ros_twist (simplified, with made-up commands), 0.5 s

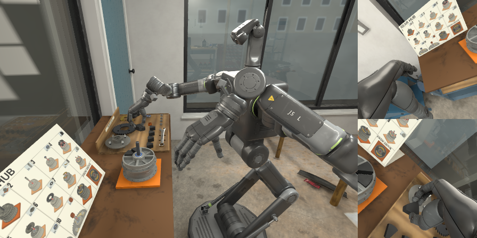R 508 -158 160, 0 1 -100, 100 -4 0, 23, tips 15 26 124, 24 65 126, 6 64 125, -10 42 56, -22 42 51. L 358 363 302, 0 0 -100, -100 0 0, 96, tips 15 12 123, 21 -106 124, 4 -106 125, -13 -107 122, -28 -104 102. Base. Camera 511 765 617, -21 -88 -43, -97 23 0

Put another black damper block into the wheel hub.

right_twist: {linear: {x: -0.008, y: 0.204, z: 0.076}, angular: {x: -0.01, y: 0.01, z: -1.37}}
right_gripper: {position: 0.008}
right_thumb: {thumb_x: 0.000, thumb_y: 0.000, thumb_z: 0.000}
right_index: {index_x: 0.000, index_y: 0.000, index_z: 0.000}
right_middle: {middle_x: 0.000, middle_y: 0.000, middle_z: 0.000}
right_ring: {ring_x: 0.000, ring_y: 0.000, ring_z: 0.000}
right_little: {little_x: 0.000, little_y: 0.000, little_z: 0.000}
left_twist: {linear: {x: 0.001, y: 0.002, z: -0.001}, angular: {x: 0.00, y: 0.00, z: 0.00}}
left_gripper: {position: 0.096}
left_thumb: {thumb_x: 0.000, thumb_y: 0.000, thumb_z: 0.000}
left_index: {index_x: 0.000, index_y: 0.000, index_z: 0.000}
left_middle: {middle_x: 0.000, middle_y: 0.000, middle_z: 0.000}
left_ring: {ring_x: 0.000, ring_y: 0.000, ring_z: 0.000}
left_little: {little_x: 0.000, little_y: 0.000, little_z: 0.000}
cmd_vel: {linear: {x: 0.000, y: 0.000}, angular: {z: 0.000}}
